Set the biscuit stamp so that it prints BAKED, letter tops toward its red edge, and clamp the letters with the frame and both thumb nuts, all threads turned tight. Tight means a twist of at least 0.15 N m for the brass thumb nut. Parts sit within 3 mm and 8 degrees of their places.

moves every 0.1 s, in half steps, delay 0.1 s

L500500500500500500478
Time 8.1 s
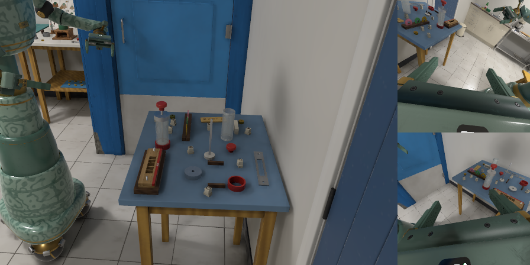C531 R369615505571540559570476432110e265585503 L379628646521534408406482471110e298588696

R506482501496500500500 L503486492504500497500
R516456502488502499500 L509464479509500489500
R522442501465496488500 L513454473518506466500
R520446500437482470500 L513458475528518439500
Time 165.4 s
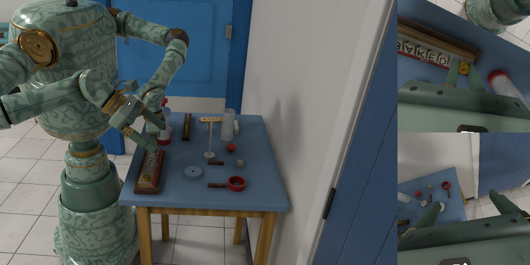C531 R474620434577564494492500400110e368592405 L461672500500600500494500600023e479588564

L498500500502618500500
L498500500502620500500
L498498500502618502500
L500498500502618500500
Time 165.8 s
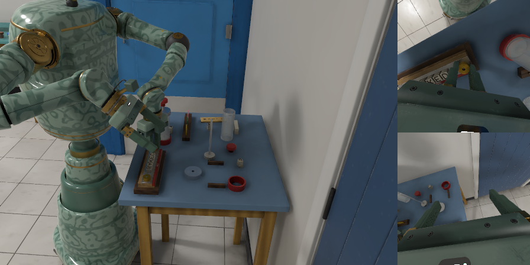C531 R474620434577564494492500400110e368592405 L461672500500600500570500571023e479593566

L500500500502618500500
L500500500500620500500
L498500500500618500500
L498500500502618500500
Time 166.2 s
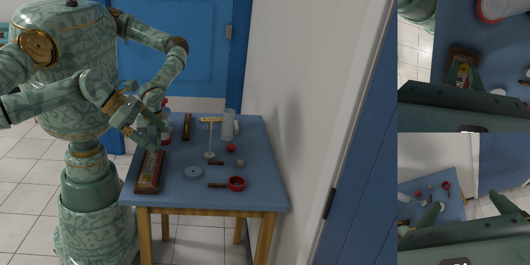C531 R474620434577564494492500400110e368592405 L461672500500600500600500494023e479597567

L498500500502618500500e495526505
L500498500502618500500
L500498500500618502500
L500500500502618502500
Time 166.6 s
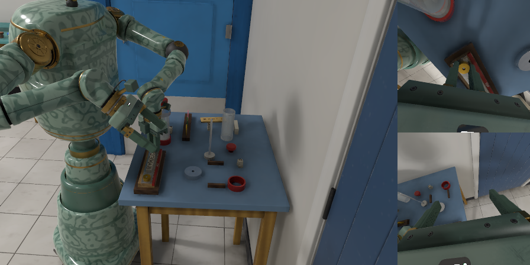C531 R474620434577564494492500400110e368592405 L461672500500600500562500422022e478602568

L498500500502618500500
L498500500502620500500
L498500500502620500500
L500498500502618500500
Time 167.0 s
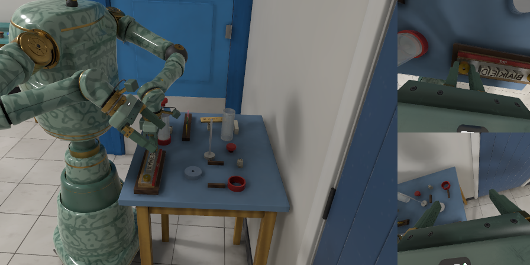C531 R474620434577564494492500400110e368592405 L461672500500600500473500404022e477606570

L500498500502620500500
L500500500502618500500
L498500498502618500500
L498500498502618500500
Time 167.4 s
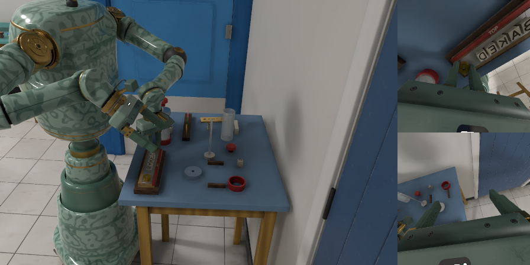C531 R474620434577564494492500400110e368592405 L461672500500600500415500447022e477608570

L498498498502620500500
L500498498502618500500
L500500498500610500500
L498500498500572500500
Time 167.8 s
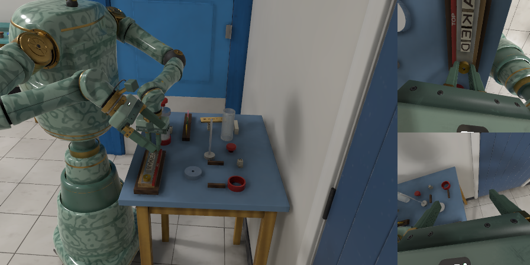C531 R474620434577564494492500400110e368592405 L461672500500600501404500528022e476611570

L498498498500530500500
hold
hold
L498498498500498500512
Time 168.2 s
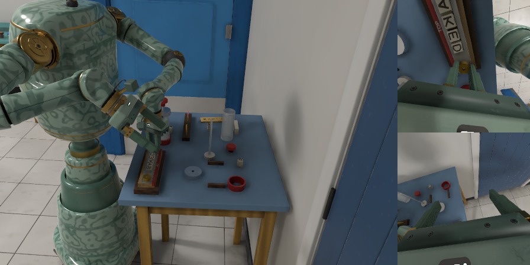C531 R474620434577564494492500400110e368592405 L461672500501600500413500549022e475612571

hold
hold
L500500502
L500500502500492500500
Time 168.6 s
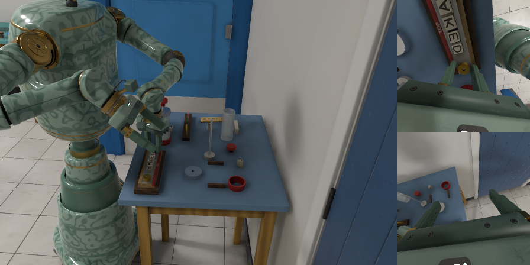C531 R474620434577564494492500400110e368592405 L461672500501600501413500549034e475612570

L500500502500454500500e500502502
L500498500498410500500
L500500500498386500500
L500500502498384500500
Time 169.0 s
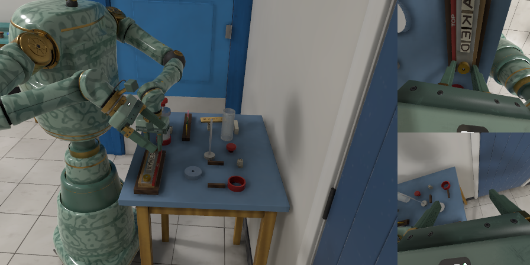C531 R474620434577564494492500400110e368592405 L461672500500600500400500509034e475612570

L500498500498382500500
L500498500500380500500
L498498500500380500500
L498500502498382498500
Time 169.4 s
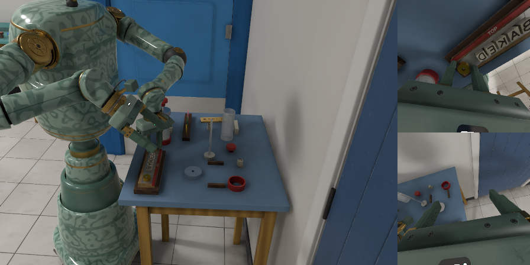C531 R474620434577564494492500400110e368592405 L461672500500600500428500431034e477609570

L498500502498382498500
L500498500498382500500
L500498500500382500500
L500500500500382500500
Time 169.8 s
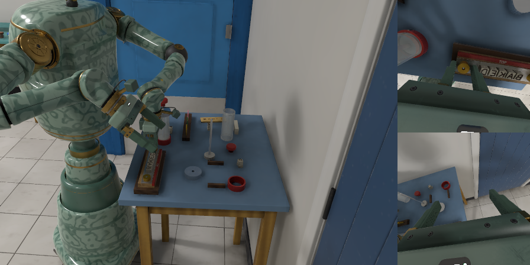C531 R474620434577564494492500400110e368592405 L461672500500600500503500400034e478605569

L500500502498382500500
L500498502498384500500
L500498502500382500500
L500500500500382500500
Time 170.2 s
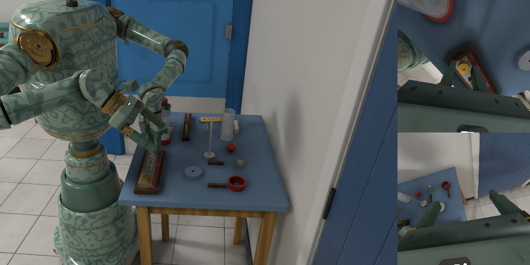C531 R474620434577564494492500400110e368592405 L461672500500600500583500445034e479600568

L500500500498382500500
L500498500498382498500
L500498502500382498500
L498500500500380500500
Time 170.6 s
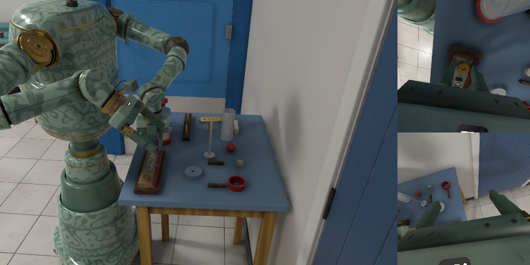C531 R474620434577564494492500400110e368592405 L461672500501600500599499515034e479597567

L498500500498382500500
L500498500498382500500
L500498502498382500500
L500500502498382500500
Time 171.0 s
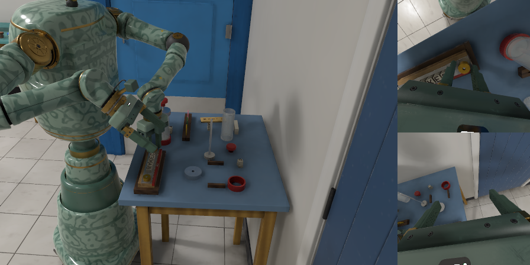C531 R474620434577564494492500400110e368592405 L461672500500600500554499584034e479593565

L498500500498382500500
L498498500500390500500
L500498500500428500500
L500500502500472500500
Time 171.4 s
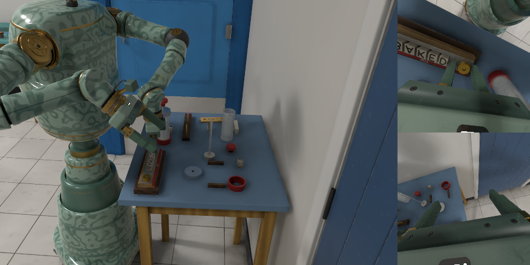C531 R474620434577564494492500400110e368592405 L461672500500600501478499597034e479588563

hold
hold
L500498500500500500466
hold
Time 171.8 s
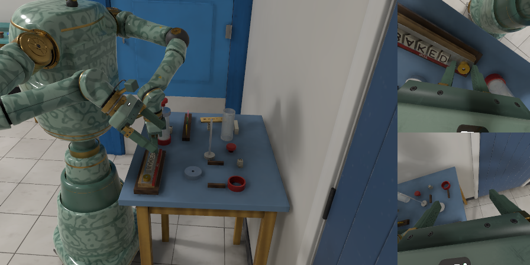C531 R474620434577564494492500400110e368592405 L461672500500600501473499596034e479587563

hold
hold
L500498500500508500500
L500498500500548500500
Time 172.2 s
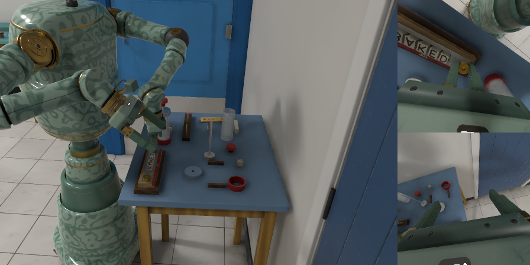C531 R474620434577564494492500400110e368592405 L461672500500600501473499596022e479587563

L500500500500590500500
L498500500500612500500
L498500500502618500500
L498500500502618500500
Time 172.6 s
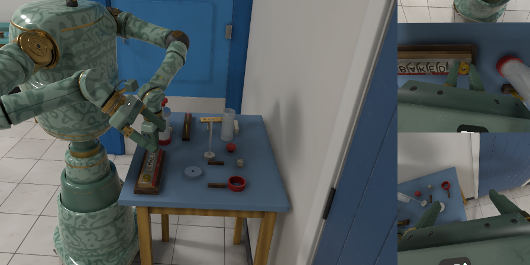C531 R474620434577564494492500400110e368592405 L461672500500600500534500594022e479591565

L498500500502620500500e499530510
L500498500502620500500
L500498500502618500500
L498500500502618500500
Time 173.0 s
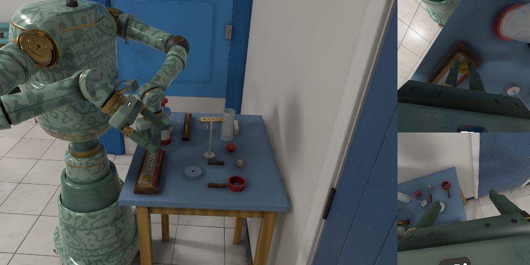C531 R474620434577564494492500400110e368593405 L461672500500600500593500536022e479596567

L498500500502618500500
L498500500502618500500
L500500500502616500500
L500498500502618500500
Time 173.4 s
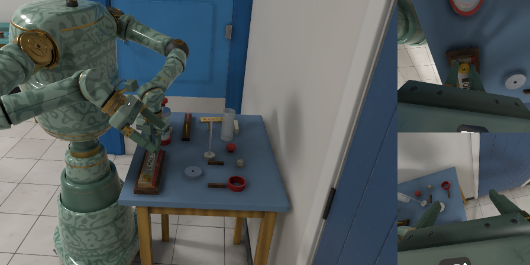C531 R474620434577564494492500400110e368593405 L461672500500600500583500445022e479601568

L500498500502618500500
L498500500502620500500
L498500500502620500500
L498498500502618500500
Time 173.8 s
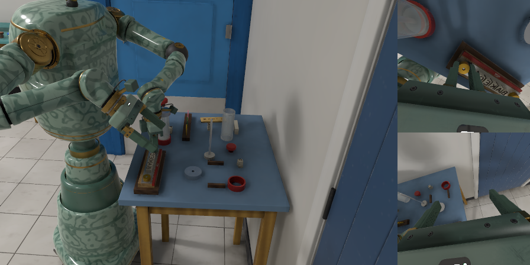C531 R474620434577564494492500400110e368593405 L461673500500600500524500403022e478603569

L498498500502616500500
L500500500502618500500
L500500500502618500500
L500500500502618500500
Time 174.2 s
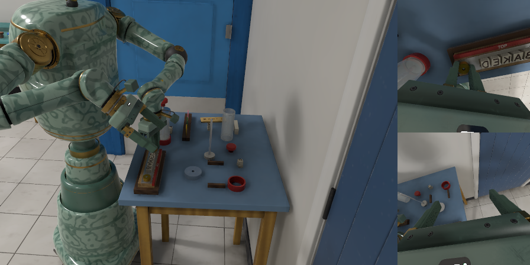C531 R474620434577564494492500400110e368593405 L461673500500600500444500417022e477607570

L498498500502620500500e492520501
L498498500502618500500
L500500500502618500500
L500500500502618500500
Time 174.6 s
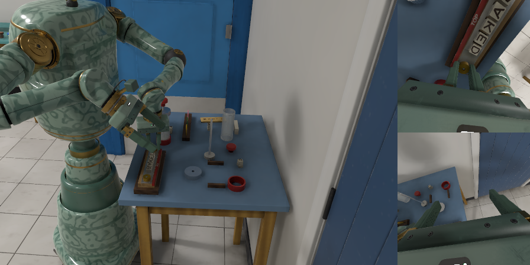C531 R474620434577564494492500400110e368592405 L461673500500600500401500487022e476610571

L500498500502612500500
L500498500502570500500
L498498500500528500500
hold
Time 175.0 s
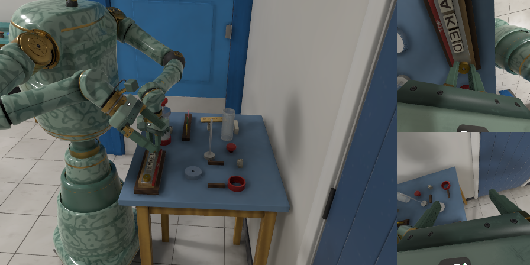C531 R474620434577564494492500400110e368592405 L461673500500600500412500548022e475613571

hold
L500498500500500500500
hold
L500498500500500500512
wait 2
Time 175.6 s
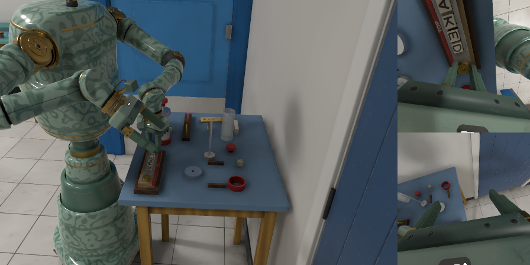C531 R474620434577564494492500400110e368592405 L461673500500600500413500549034e475613571

hold
L498500500500474500500
L498500500500430500500
L500500500500396498500
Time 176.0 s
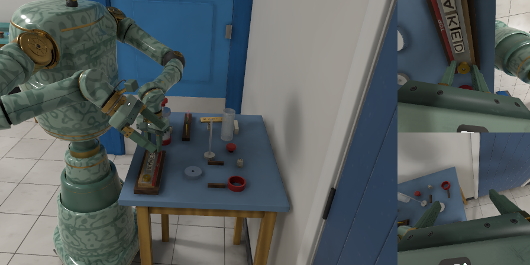C531 R474620434577564494492500400110e368592405 L461673500500600500407500537034e475612571

L500498500498384498500
L500498500498382498500
L500500502498382500500
L500498502498382500500
